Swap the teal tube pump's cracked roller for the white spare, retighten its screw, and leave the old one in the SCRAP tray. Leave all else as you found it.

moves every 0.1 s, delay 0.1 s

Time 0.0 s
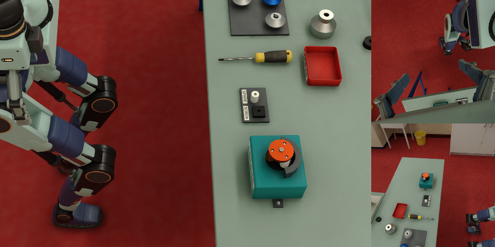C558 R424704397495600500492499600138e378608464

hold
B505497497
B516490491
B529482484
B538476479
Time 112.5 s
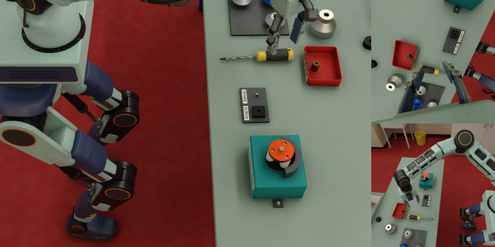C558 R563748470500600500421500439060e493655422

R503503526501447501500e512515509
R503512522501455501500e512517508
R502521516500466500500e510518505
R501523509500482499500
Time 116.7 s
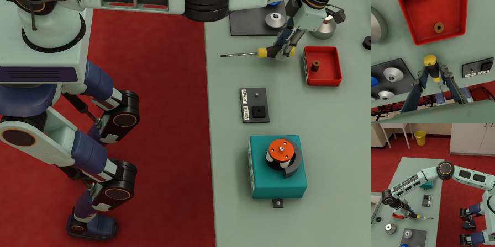C558 R567767481475597500499499400032e507680437

R499457469500511489500
R498462461499513488500
R497467456498514488500
R497472454497514488500e465468466
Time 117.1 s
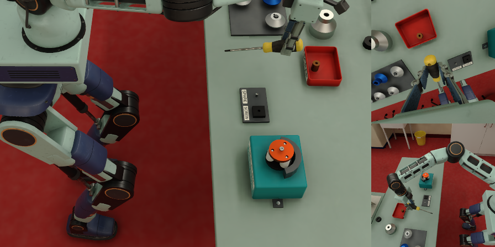C558 R566749467494600501481500402032e494662419

R496473453496515487500e462469470
R493473454495515487500e460467476
R492471453494516487500e458465483
R490471453492517487500e458463491
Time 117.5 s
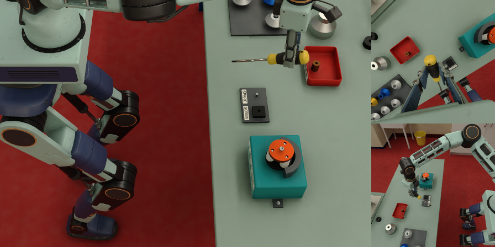C558 R564737446514599494459500409032e476647408

R488472454491517487500e459463498
R487472458490517487500e462464506
R487472460489518487500e466466513
R487473463488519488500e472469519
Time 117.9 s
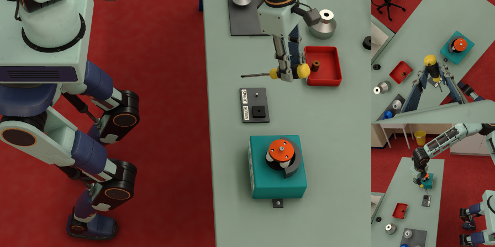C558 R559726429528593478440500420032e463635409

R488475467488518489500e481473523
R489477471487517490500e488478524
R490479474487517491500e496483523
R492481477486517492500e504490521
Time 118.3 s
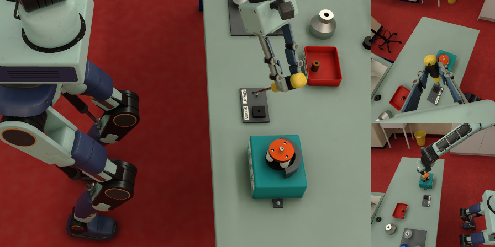C558 R553714413535580451419500442032e453621420

R494482480486516492500e510495518
R496483483486516493500e516500514
R497485484486516495500e522505510
R500487486486515496500e527511507
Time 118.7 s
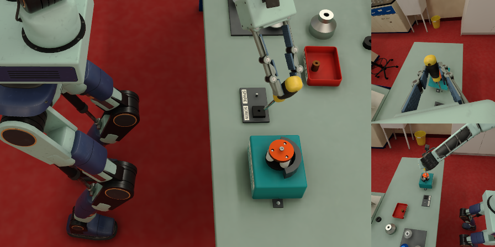C558 R550706404528563428407500464032e460621427

R502488488486515496500
R503489489486515497500
R505492489486514498500
R506503492489510498500
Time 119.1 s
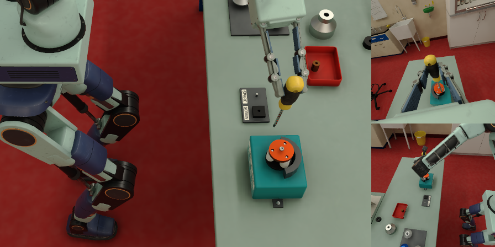C558 R551702399514548413401499483032e470626429

R504514495492507499500
R502519497
R501519499499501500500
R499511500e505507495
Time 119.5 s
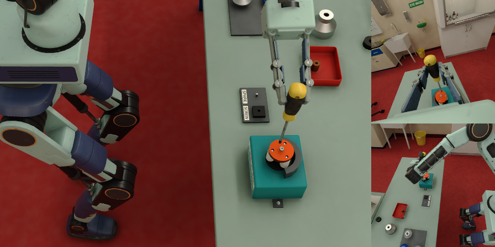C558 R553706397504536407400499495032e482635431

hold
hold
hold
hold
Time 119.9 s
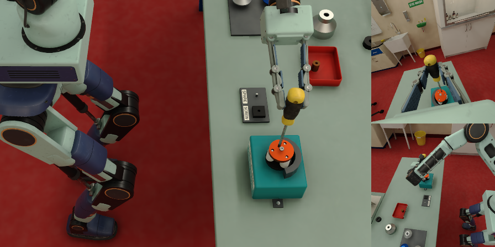C558 R553709397504537407400500496032e483637429

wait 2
R503501501
R505503502
R506505503
R505505503
R503505502
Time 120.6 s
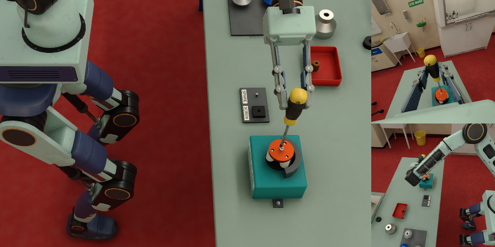C558 R555711397504537407400499496032e485639430

R502505500500500499500
R501504498
R501504498
R501505499
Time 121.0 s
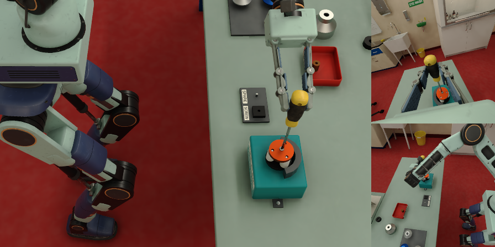C558 R555712397504536407400500496032e486640430

R501506499
hold
hold
R501505500504499500500
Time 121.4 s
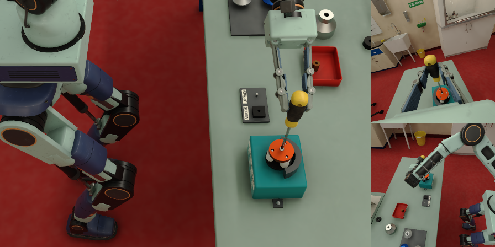C558 R555712397504536407400500496032e486640430

R501504499507499500500
R501504500513500500500
R501503500518500500500
R501503500520500500500e479490483
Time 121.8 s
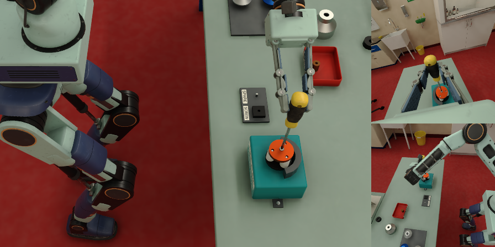C558 R555712397503546411400499496033e481637427

R501503500520500499500
R501503500520500500500
R501503500520499500500
R501503499520499500500
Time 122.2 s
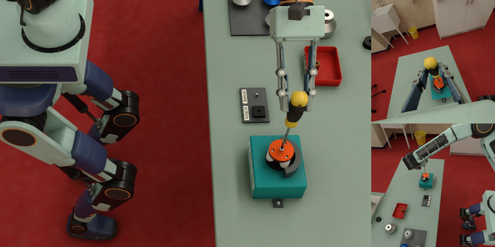C558 R555711396502569428400499496032e474634421

R501503498520500500500e485503479
R501503498520500500500
R501503499521500500500
R501503499520500500500
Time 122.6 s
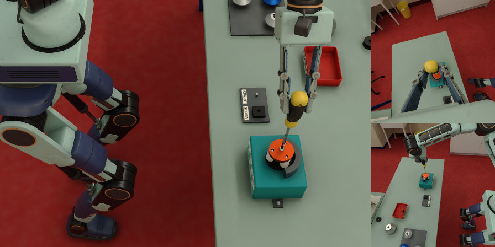C558 R555711395501587451400499496032e469636413

R502503499520500500500
R501503498520500500500
R501503498520500500500e497518479
R501503498519500500500
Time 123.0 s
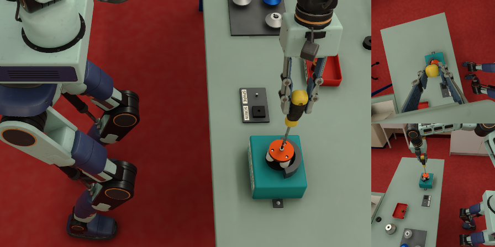C558 R555710394500596474400499496032e468639408

R501503498518500500500
R501503500515500500500
R500503500510500500500
hold
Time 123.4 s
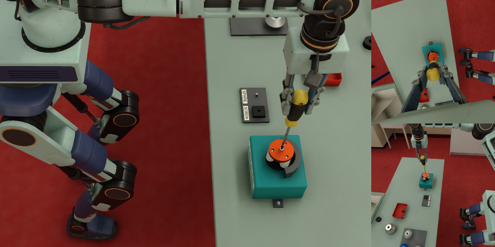C558 R556710393500600498400500496032e468647402

hold
hold
R500503501
hold
hold
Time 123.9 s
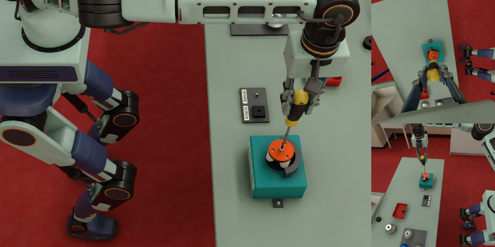C558 R556710393500600501400500496031e468648401

R500503501500523500500
R501503500498547500500e499494505
R501503499498555500500
R500503498499556500500
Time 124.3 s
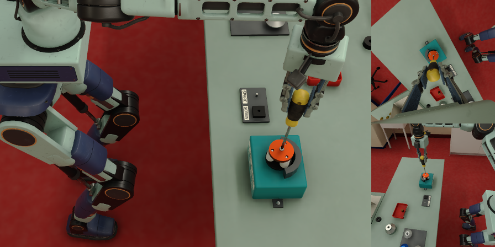C558 R556710394500600500408500539031e468646402

R500503498499556500500
R500503498499556500500e501493507
R499503498499556500500
R499503498499557500500
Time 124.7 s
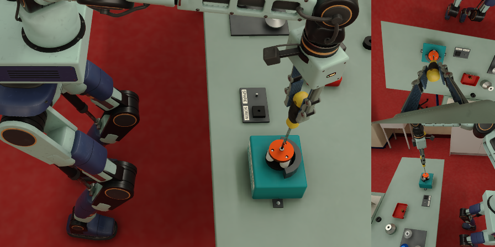C558 R556710393500600500468500595031e469642406

R499503499499557500500e500492509
R499503500499556500500
R498503500499557500500
R498503500499557500500e501491509
